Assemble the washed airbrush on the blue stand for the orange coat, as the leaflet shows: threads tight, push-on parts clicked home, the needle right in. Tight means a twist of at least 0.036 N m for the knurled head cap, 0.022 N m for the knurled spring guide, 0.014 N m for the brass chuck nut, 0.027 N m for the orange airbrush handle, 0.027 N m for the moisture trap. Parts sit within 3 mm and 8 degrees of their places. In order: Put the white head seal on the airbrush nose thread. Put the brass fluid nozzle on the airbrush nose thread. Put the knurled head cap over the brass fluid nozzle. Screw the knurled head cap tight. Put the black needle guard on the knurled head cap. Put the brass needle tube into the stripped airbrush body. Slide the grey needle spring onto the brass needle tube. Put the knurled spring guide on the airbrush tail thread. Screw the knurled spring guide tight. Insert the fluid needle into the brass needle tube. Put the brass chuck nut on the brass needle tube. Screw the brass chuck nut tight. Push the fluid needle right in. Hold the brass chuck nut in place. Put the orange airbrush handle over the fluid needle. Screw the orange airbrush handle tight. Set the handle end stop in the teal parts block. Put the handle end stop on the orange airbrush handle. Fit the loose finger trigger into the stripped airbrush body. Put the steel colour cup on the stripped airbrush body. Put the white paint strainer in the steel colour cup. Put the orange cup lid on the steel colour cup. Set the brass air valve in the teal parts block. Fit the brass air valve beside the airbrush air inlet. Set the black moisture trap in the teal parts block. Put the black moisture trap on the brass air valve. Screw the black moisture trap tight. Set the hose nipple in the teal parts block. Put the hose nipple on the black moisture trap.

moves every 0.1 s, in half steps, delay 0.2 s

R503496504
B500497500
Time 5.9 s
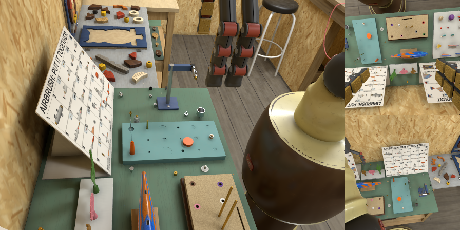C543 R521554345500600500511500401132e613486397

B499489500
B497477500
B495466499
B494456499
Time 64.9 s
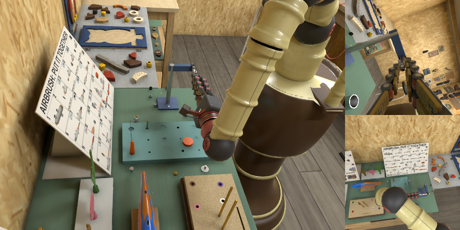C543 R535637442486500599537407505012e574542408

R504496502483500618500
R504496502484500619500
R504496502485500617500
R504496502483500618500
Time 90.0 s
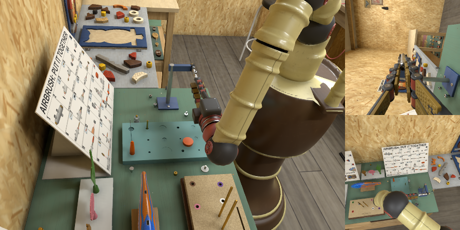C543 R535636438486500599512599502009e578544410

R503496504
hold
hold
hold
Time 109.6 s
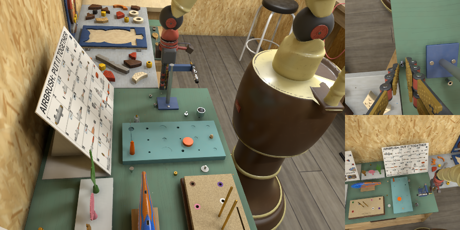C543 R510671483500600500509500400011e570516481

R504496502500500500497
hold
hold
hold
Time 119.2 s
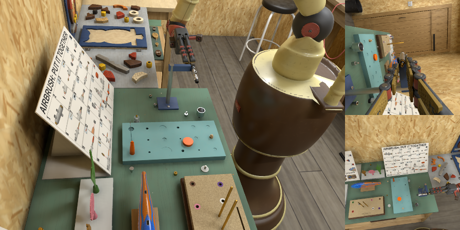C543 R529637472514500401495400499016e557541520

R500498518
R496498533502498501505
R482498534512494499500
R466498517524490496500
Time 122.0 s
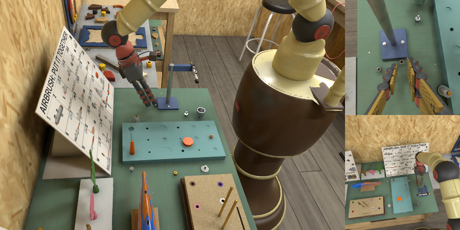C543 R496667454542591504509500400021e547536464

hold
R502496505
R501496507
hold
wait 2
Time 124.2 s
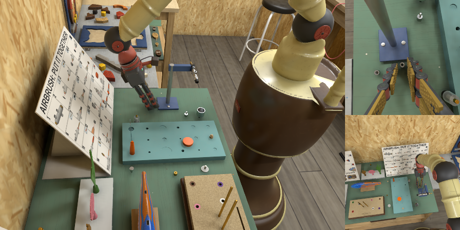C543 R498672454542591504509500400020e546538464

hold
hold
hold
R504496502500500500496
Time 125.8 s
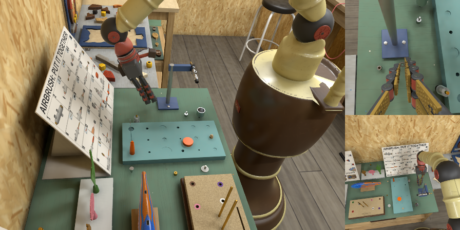C543 R496666455543590498514492401010e546535467

R530444563438478500500
R538442564437480503500
R543444560437482503500
R547446551437482508500
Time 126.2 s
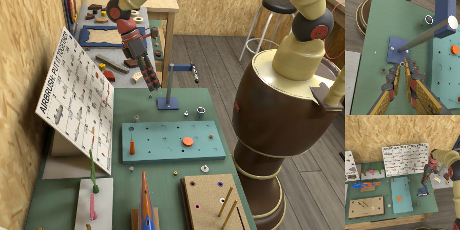C543 R499656464546584471528455415010e549531482

R550448543436482510500
R556450537437484512500
R560454532436486514500
R564458528437486517500
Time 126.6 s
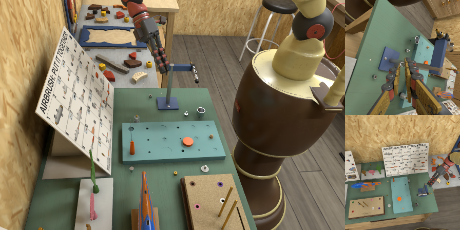C543 R508646475547568443541426446010e553529497

R565464526436486519500
R561470522441490517500
R551478515451494515500
R534486494467496509500
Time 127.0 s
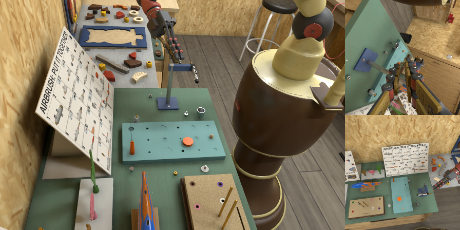C543 R518638481546547425552417481010e556531509

R520494476483498503500
R509496476
hold
hold
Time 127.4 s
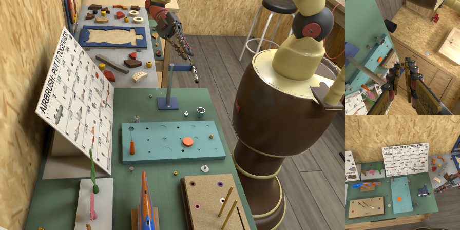C543 R527635482546526415560420508010e556535514

R502498501
hold
hold
hold
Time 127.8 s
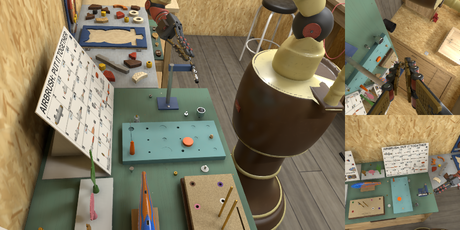C543 R527634481546526415560420508010e556535513

R503498495
R503498493
hold
hold
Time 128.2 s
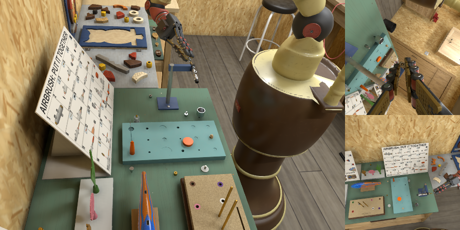C543 R527635480546526415560420508010e555535513

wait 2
R503496495
R502494492
R502494490
R504496491
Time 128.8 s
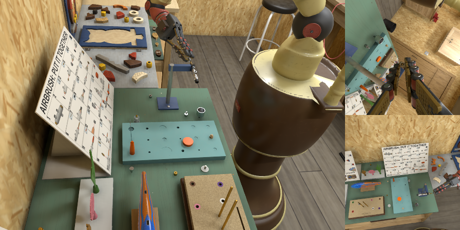C543 R527635480546526415560420508010e555535513

R503498493497500501500
R503498493
R503498493
R503496493
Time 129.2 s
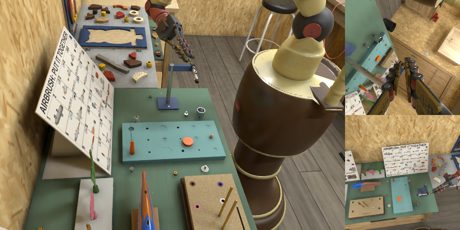C543 R527634478546525415560421509010e556534512

R505496489
R505496485
R504498497
R503498499500500500500
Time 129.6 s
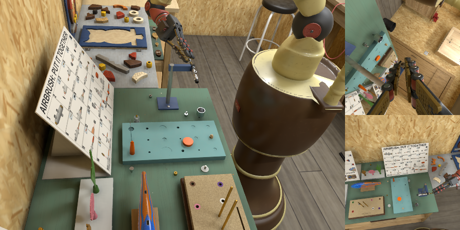C543 R527634478546525415560421509010e555534512

hold
hold
hold
hold
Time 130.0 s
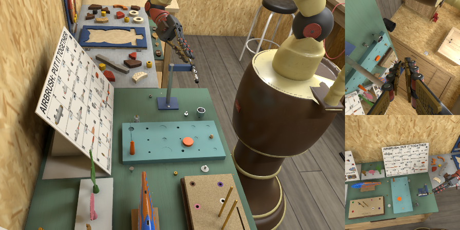C543 R527634478546525415560421509009e555534511

R504498502
R504498502
hold
R503498499498502499500
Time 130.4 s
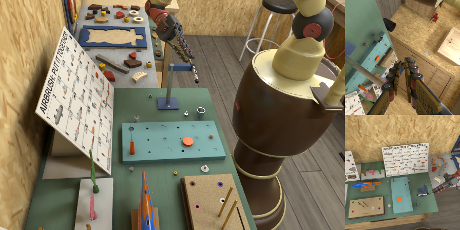C543 R527634478546525415560421509009e555534512

hold
hold
hold
R502498496
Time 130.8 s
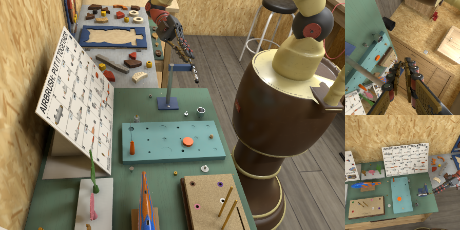C543 R527635478546524414560420509009e555535512

R503498495
R503498493
R503496493
R504496491
R504498486
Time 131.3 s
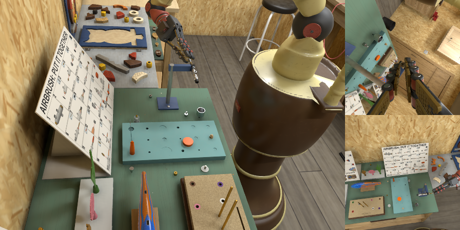C543 R527635478546524414560420509009e555535512

R505498485
R504498486
R503496488
R503496488
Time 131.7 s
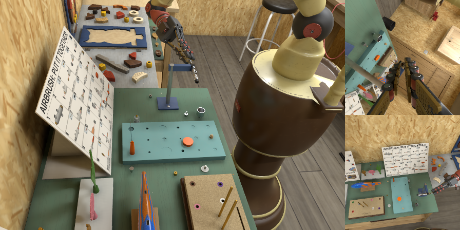C543 R528635476546524414560420510009e555534511

R504498486
R502498496500500500500
hold
hold
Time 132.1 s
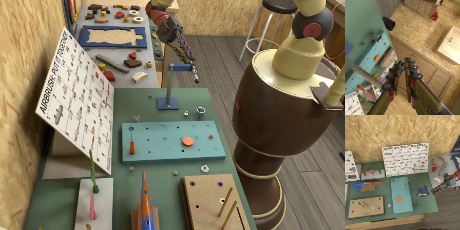C543 R528635475546524414560420509009e555534510

R501496503
hold
hold
hold
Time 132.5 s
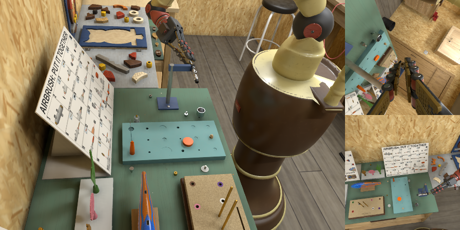C543 R528635475546524415560420510009e555534510

hold
R503496495
R502496492
R502496490
R502498490
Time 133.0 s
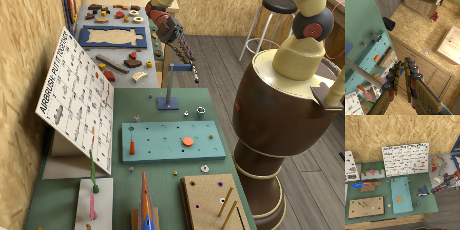C543 R528635475546524415560420510009e555534510

R502498490
R502496490
R502496490
R502496490
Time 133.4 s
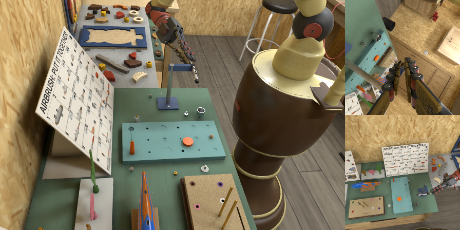C543 R528635474546524415560420510009e555534510

R502496490
R502496490
R502496490
R502496490
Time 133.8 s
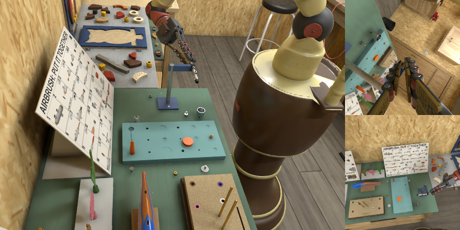C543 R528635473546524415560420509009e555534509

hold
R502496492
hold
hold
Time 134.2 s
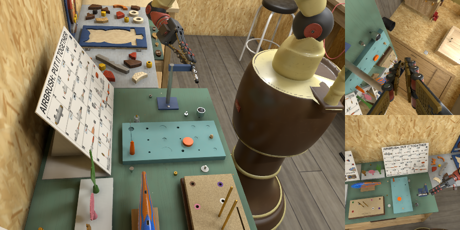C543 R528635472546524415560420509009e555533508

R501498494501502487500
R499498493503502475500
R499500493504500467500
R499500493504500467500
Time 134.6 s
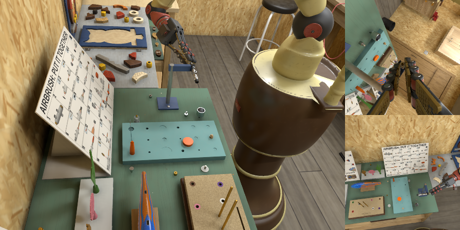C543 R528635472546524415559420509009e555534508

R502500492504502467500
R502500492504502469500
R502498492503502479500
hold
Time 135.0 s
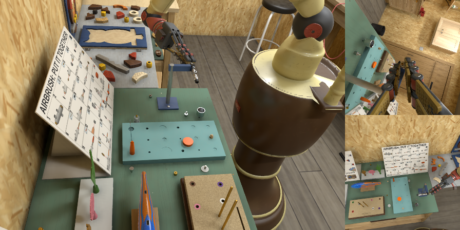C543 R528635472552515416537407506009e550540509

R502496492501502498500
hold
hold
R504498497500500500500
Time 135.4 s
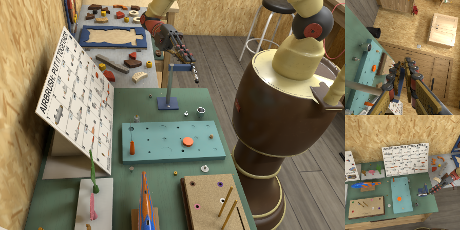C543 R528636472553512416529404505009e548542509

hold
hold
hold
R503496499
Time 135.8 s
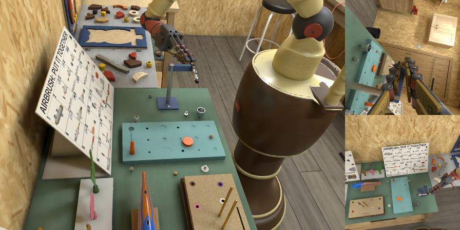C543 R528636472553511416528404505009e548542509

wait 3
R503498499500500500514
R503498499500500500512
hold
hold
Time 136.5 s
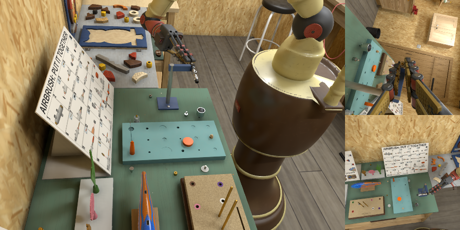C543 R528636472553511416528404505009e548542509

R503496499
hold
hold
hold
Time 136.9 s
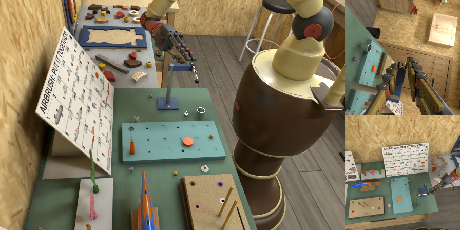C543 R528636472553511416528404505022e548542510

R493494510499502502500
R484492519497506505500
R485488522491514515500
R493488519484522525500
R503486526479530535500
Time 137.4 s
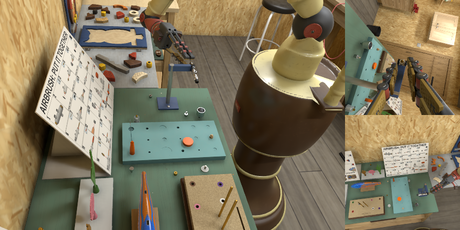C543 R526635474550511414531405505022e549542511

R512488532475534539500
R521502521474534541500
R527516499478530538500
R523518475485522528500
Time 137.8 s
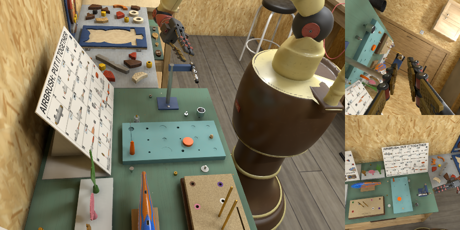C543 R526633479532508406551415510022e555540519

R515510463492514518500
R510502460496506509500
R508498468
R504496482
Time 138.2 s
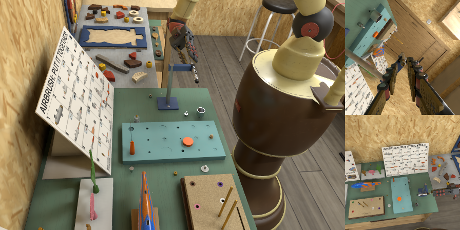C543 R530636477515500401569429510022e559541522

hold
hold
hold
hold
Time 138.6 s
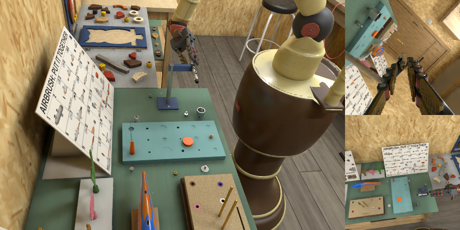C543 R530636473514500401570430510021e558541520

R503498499500500500486
hold
hold
hold
hold
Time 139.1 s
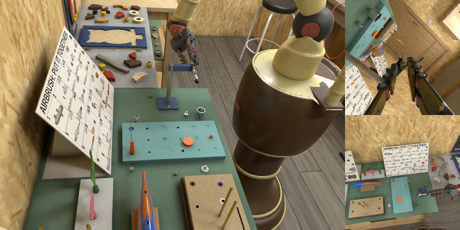C543 R530637473514500401570429510022e558541520

hold
hold
hold
hold
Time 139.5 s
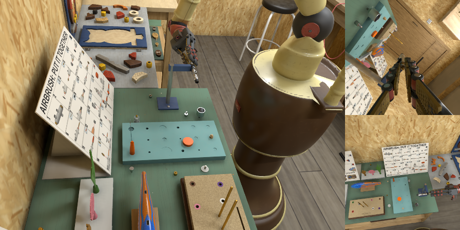C543 R531636473514500401570429510010e558541520

R501498498500500500497
hold
hold
hold
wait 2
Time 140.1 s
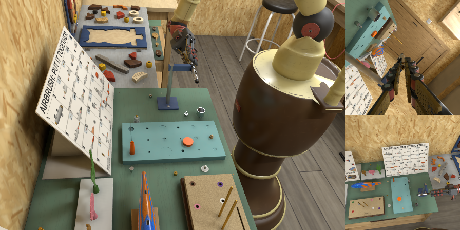C543 R531636473514499401570429511009e558541520

R501498498508500455500
R501498498514500409500
R502498496517500384500
R502496496517500382500
R502496496517500382500
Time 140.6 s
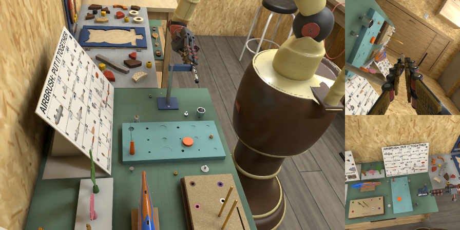C543 R531637473514500401546412507009e558541521

R504494497517500382500
R503494499516502381500
R501494498516502381500
R501492498515502383500
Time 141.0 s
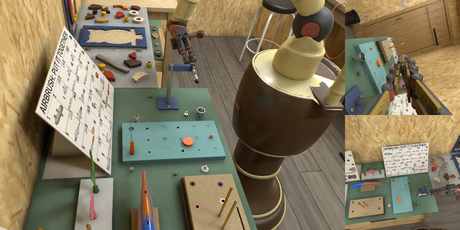C543 R531637473515500401476403496009e556540521

R501492498515500383500
R501492498515500383500
R499492497516502381500
R497492496516502381500
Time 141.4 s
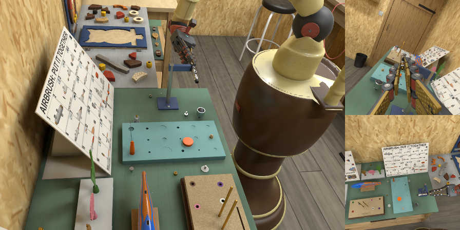C543 R531637473515501401409462486009e555539522

R496494498516502381500
R496494498515502383500
R496494498517502384500
R496494498517502382500
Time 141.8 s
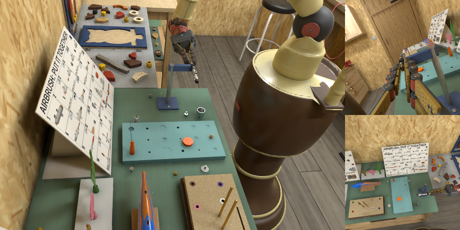C543 R531637473515500401407534486008e554539523

R496494498517502382500
R496494498515502383500
R496496498515502383500
R496496498516502381500
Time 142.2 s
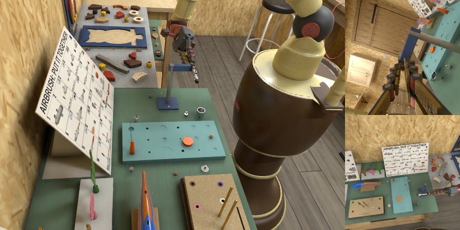C543 R531636473515501401462592495008e553538523

R498496499517502382500
R498496499517502382500
R498496499516502390510
R498494499509500429500
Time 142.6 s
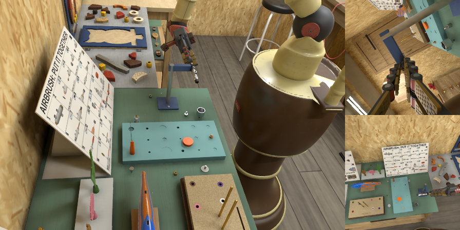C543 R531637473515500401551585508008e552538524

R498494499505500471500
hold
R501496498
hold
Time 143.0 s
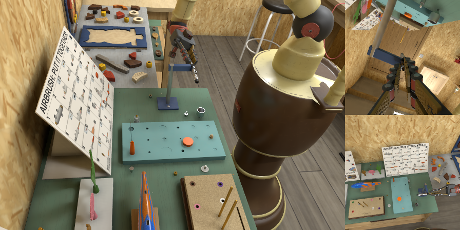C543 R530636473515500401587547513011e551538524

R504498497498500508500
R503496499494500546500
R503496499487500589500
R503496499484500614500
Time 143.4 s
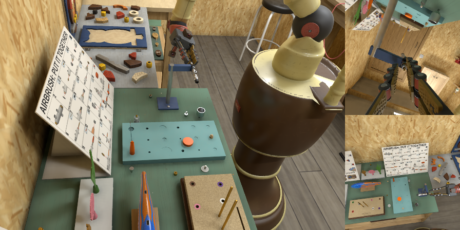C543 R530636473515500401586549513018e551538524

R504498497483500616500
R503498499483500616500
R503498499483500618500
R503496499484500619500
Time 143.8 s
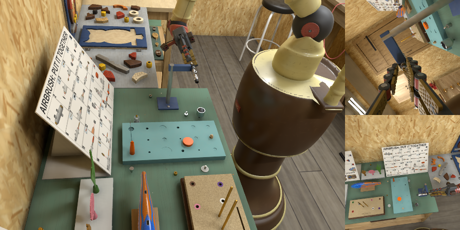C543 R530636473515500401535594505018e552538524

R504496497484500619500
R504496497483500618500
R504498497483500616500
R503498499483500616500
